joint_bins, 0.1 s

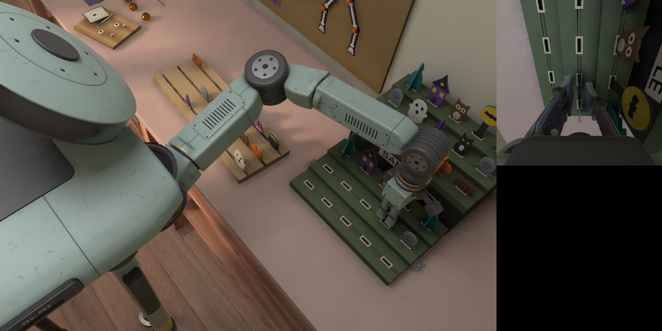R joints -10 107 87 92 73 92 11, 650 -330 890, 0 0 -100, 100 -6 0, 20. Torso joints 588. Base. Camera 73 -475 1800, 37 42 -83, 75 -66 1

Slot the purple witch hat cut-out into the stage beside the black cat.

128 128 128 127 128 129 129 42 128 128 128 128
